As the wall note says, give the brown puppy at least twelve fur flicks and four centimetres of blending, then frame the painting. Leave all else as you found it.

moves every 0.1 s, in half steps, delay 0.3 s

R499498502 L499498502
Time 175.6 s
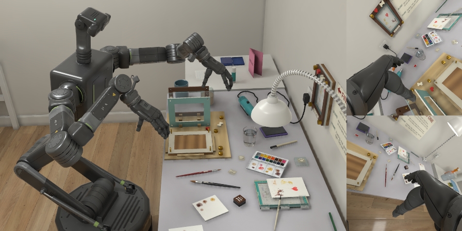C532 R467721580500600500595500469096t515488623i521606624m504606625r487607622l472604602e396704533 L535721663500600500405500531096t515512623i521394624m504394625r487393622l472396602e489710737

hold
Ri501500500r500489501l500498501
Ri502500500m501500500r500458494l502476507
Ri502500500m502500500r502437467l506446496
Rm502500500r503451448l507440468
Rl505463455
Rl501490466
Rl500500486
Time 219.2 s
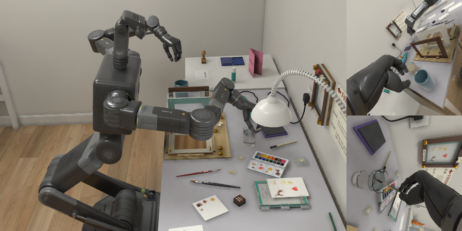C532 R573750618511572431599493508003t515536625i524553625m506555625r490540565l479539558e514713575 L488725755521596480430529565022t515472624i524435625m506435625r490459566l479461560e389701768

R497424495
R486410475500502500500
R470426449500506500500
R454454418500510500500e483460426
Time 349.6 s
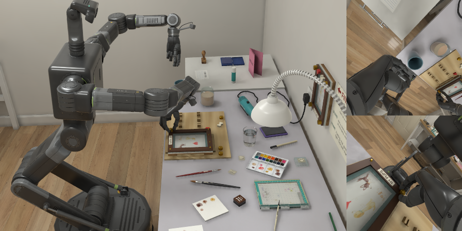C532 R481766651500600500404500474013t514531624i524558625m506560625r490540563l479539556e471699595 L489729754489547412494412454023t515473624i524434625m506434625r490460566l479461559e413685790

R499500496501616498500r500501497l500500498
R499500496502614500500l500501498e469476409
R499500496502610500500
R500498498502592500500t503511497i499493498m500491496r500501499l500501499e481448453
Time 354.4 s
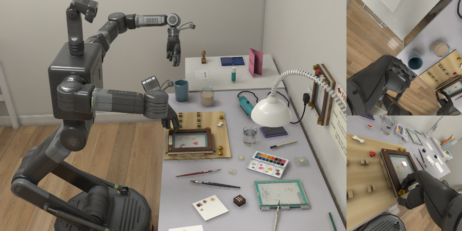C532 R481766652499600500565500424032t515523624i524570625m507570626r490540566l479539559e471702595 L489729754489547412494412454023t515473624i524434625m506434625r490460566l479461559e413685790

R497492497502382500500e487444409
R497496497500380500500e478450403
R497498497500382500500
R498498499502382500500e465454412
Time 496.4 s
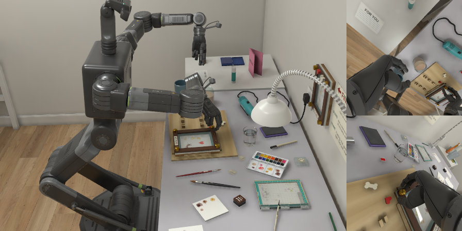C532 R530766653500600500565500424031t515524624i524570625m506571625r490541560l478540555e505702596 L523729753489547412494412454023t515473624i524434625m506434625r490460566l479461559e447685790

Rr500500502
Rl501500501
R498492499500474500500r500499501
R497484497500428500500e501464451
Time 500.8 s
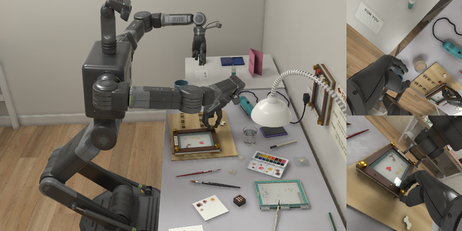C532 R530766653500600500400500497012t515532624i523560625m506559626r490540563l479539557e505703603 L523729753489547412494412454023t515473624i524434625m506434625r490460566l479461559e447685790

R497498497500616500500l500500498
R497498497500614500500r499501498l500501498
R498498499501600498500e476468423
R498498499501586498500
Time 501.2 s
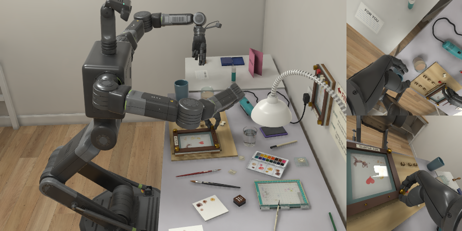C532 R530766653500600499430500571012t514533624i523560625m506559625r491540559l479540553e502705580 L523729753489547412494412454023t515473624i524434625m506434625r490460566l479461559e447685790

R498498499501578498500m500491496r500501499l500501499e490442467
R497498497502568500500
R498498499502560500500t502512497r500502499e502442500
R497498497500558500500
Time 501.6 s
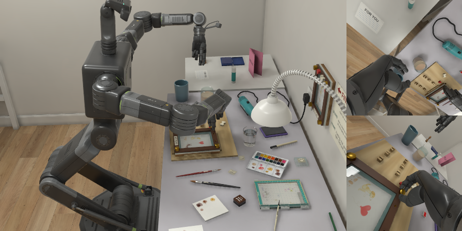C532 R530766653500600499495501600012t514533624i523560625m506560626r490541557l479541552e497699564 L523729753489547412494412454023t515473624i524434625m506434625r490460566l479461559e447685790

R495498497500556502500
R496498499500562502500t501509498i499496499m500492497
R496498499500570500500t501511497i499495499
R498498499500578500500t502512496i499494498m499490496e508536517
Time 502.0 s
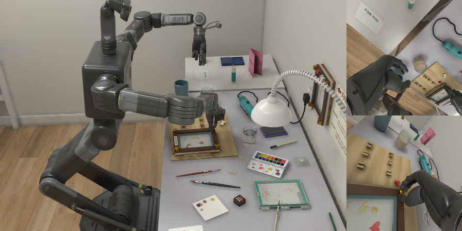C532 R530766653500600499540501592012t515533624i524560625m506560626r490542556l478542551e497688562 L523729753489547412494412454023t515473624i524434625m506434625r490460566l479461559e448685790

R498498499500590500500
R498498500500604500500
R498498500500614498500e525540582
R498498499498616499500
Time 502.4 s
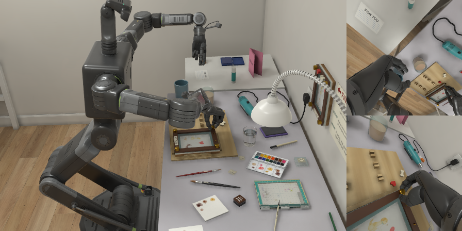C532 R530766653499600500578501563012t514533624i524561625m506560626r490543556l478542551e497692563 L523729753489547412494412454023t515473624i524434625m506434625r490460566l479461559e447685790

R498498499498618500500e521536602
R498498499499616502500
R498498499498596500500e508522586
R496498499498572500500i499496499m500493497e507492566
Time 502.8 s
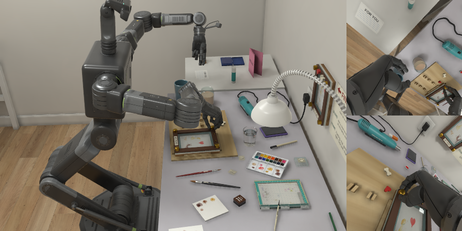C532 R530766653500600501600500491012t515532624i523560625m505559626r490543556l478542551e502700577 L523729753489547412494412454023t515473624i524434625m506434625r490460566l479461559e447684790

R496496499498544500500t501506499i500498500m500497499e506480544
Rt500499500i500501500m500500499
R498496499m500501500
Rt500498500i500501500m500501500
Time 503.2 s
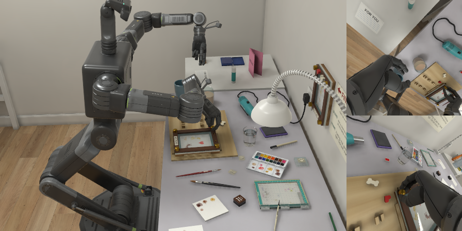C532 R530766653501600501571500430012t515532624i523560625m505559626r490543556l478542551e504704593 L523729753489547412494412454023t515473624i524434625m506434625r490460566l479461559e447685790

Rt500498500i500502500m500502500
Rt500496500i500504500m500503500
Rt501493500i500509500m500510499r500500503l500498504
Ri500507500m500508499r500499504l500499503
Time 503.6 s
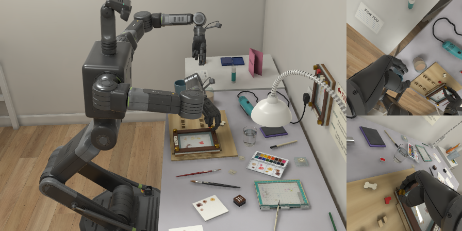C532 R530766653500600500565500424015t514530624i524561625m505561626r490543556l478542551e504703595 L523729753489547412494412454023t515473624i524434625m506434625r490460566l479461559e447685790

Rm501505500r500498507l501498506
Rt500499500
Rr500501503l500500503
Rr500500502l500500502
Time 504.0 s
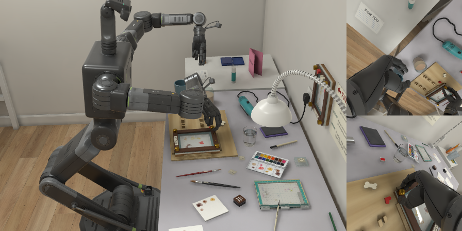C532 R530766653500600500565500424030t515524624i524569625m505569625r490542559l478540554e504703595 L523729753489547412494412454023t515473624i524434625m506434625r490460566l479461559e447685790

Rl500500502
Rr500499502
hold
hold
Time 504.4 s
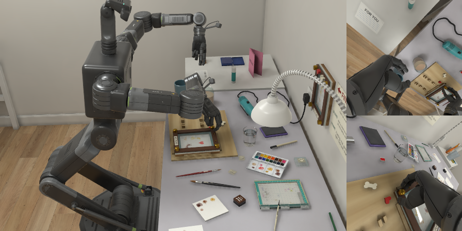C532 R530766653500600500565500424032t515523624i524570625m506570626r490542564l478540558e504703595 L523729753489547412494412454023t515473624i524434625m506434625r490460566l479461559e447685790

R499490496500454500500
R499484494500406500500e498458431
R497486495500382500500e493448407
R495492497502382501500e484458403
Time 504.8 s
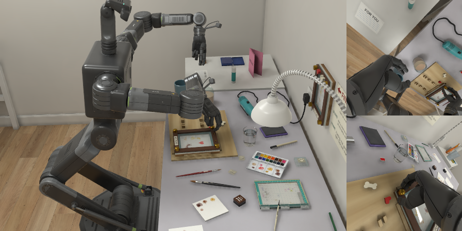C532 R530766653500600500565500424032t515523624i524570625m506570626r490541566l478539559e504703595 L523729753489547412494412454023t515473624i524434625m506434625r490460566l479461559e447685790

R495498497500382502500e478466403
R498498499500382500500
R498498499502390500500e473468428
R500496498502400500500
